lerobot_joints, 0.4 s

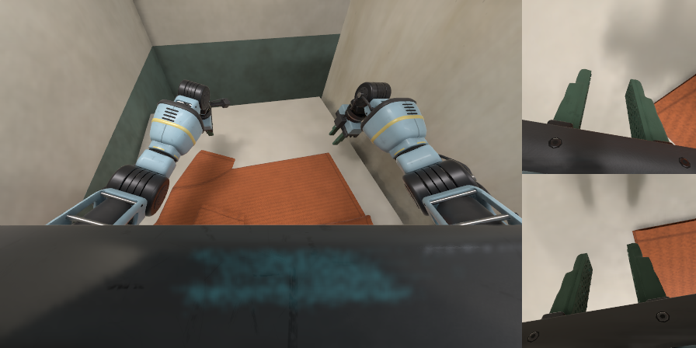R joints 66 24 -35 54 -130 87 -87, 626 -295 220, 17 17 -97, -97 -13 -20, 36. L joints 63 5 -23 56 13 -84 -67, 669 208 231, 38 6 -92, -91 -13 -39, 36. Torso joints 512. Base. Head 0 54. Camera 93 0 714, 58 0 -81, 0 -100 0
{"right_j1.pos": 66.2, "right_j2.pos": 23.7, "right_j3.pos": -35.4, "right_j4.pos": 54.0, "right_j5.pos": -130.2, "right_j6.pos": 87.5, "right_j7.pos": -86.9, "right_grip.pos": 33, "left_j1.pos": 62.9, "left_j2.pos": 5.3, "left_j3.pos": -23.3, "left_j4.pos": 55.5, "left_j5.pos": 13.1, "left_j6.pos": -84.4, "left_j7.pos": -66.5, "left_grip.pos": 33, "t1.pos": 511.6, "forward.pos": 0.0, "left.pos": 0.0, "turn_left.pos": 0.0, "pan.pos": 0.0, "tilt.pos": 54.4}

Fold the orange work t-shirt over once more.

{"right_j1.pos": 68.2, "right_j2.pos": 20.7, "right_j3.pos": -39.7, "right_j4.pos": 50.1, "right_j5.pos": -132.5, "right_j6.pos": 91.9, "right_j7.pos": -85.6, "right_grip.pos": 33, "left_j1.pos": 64.4, "left_j2.pos": 5.6, "left_j3.pos": -21.6, "left_j4.pos": 50.1, "left_j5.pos": 16.9, "left_j6.pos": -91.2, "left_j7.pos": -68.9, "left_grip.pos": 33, "t1.pos": 511.6, "forward.pos": 0.0, "left.pos": 0.0, "turn_left.pos": 0.0, "pan.pos": 0.1, "tilt.pos": 54.4}
